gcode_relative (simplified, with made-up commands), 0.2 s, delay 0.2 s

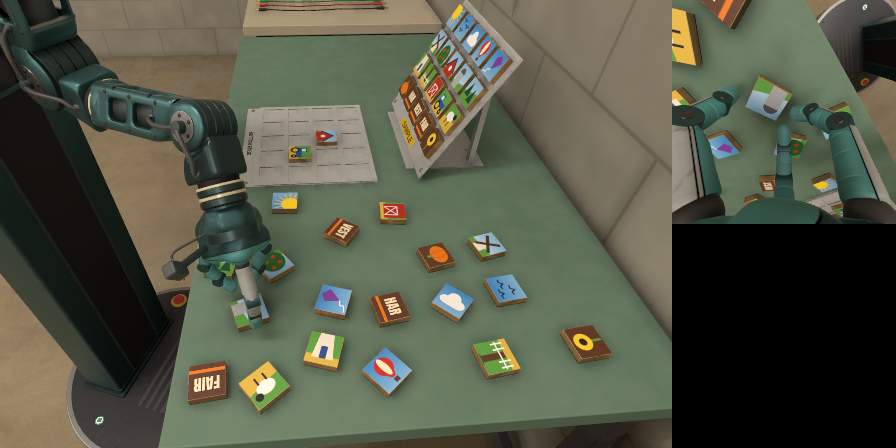R 368 -113 862, -1 0 -100, -64 77 0, 49, tips 0 -65 153, 15 8 151, -14 8 151. Base. Camera 604 -464 1378, -19 70 -69, 96 27 1

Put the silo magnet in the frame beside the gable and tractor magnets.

G91 G1 X0.0 Y-0.2 Z-4.5 A0.0 B0.0 C0.0 S49.1
